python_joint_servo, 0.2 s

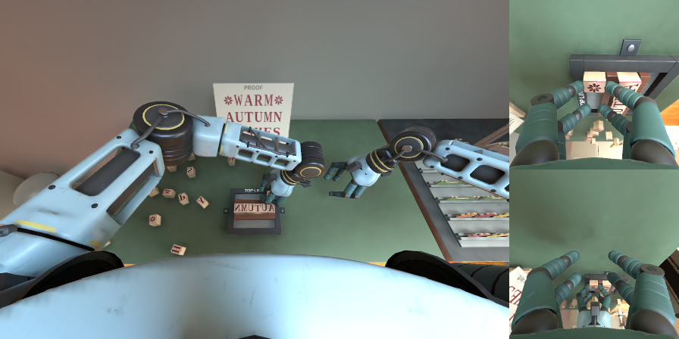R joints 94 88 -114 127 -81 62 29, 343 -256 91, -2 39 -92, -100 -7 0, 38, tips 19 -27 131, 19 27 131, -19 28 131, -19 -28 131. L joints 81 -10 -107 83 86 -96 96, 333 -43 48, -1 39 -92, -100 -1 0, 26, tips 19 21 131, 19 -21 131, -19 -12 129, -19 14 129. Torso joints 702. Base. Head 0 60. Camera 119 -3 585, 50 0 -87, 0 -100 0
right.servo_j([1.647, 1.534, -1.983, 2.219, -1.420, 1.081, 0.510])
right.gripper.move(0.038)
right.move_thumb(0.019, -0.027, 0.131)
right.move_index(0.019, 0.027, 0.131)
right.move_middle(-0.019, 0.028, 0.131)
right.move_ring(-0.019, -0.028, 0.131)
left.servo_j([1.421, -0.168, -1.875, 1.453, 1.494, -1.679, 1.671])
left.gripper.move(0.026)
left.move_thumb(0.019, 0.021, 0.131)
left.move_index(0.019, -0.021, 0.131)
left.move_middle(-0.019, -0.012, 0.129)
left.move_ring(-0.019, 0.014, 0.129)
torso.move(0.702)
base.move(0.000, 0.000, 0.000)
head.move(-0.001, 1.050)

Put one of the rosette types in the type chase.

right.gripper.move(0.039)
right.move_middle(-0.019, 0.027, 0.131)
right.move_ring(-0.019, -0.027, 0.131)
left.gripper.move(0.025)
left.move_thumb(0.019, 0.023, 0.131)
left.move_middle(-0.019, -0.013, 0.129)
left.move_ring(-0.019, 0.015, 0.128)
head.move(0.001, 1.049)
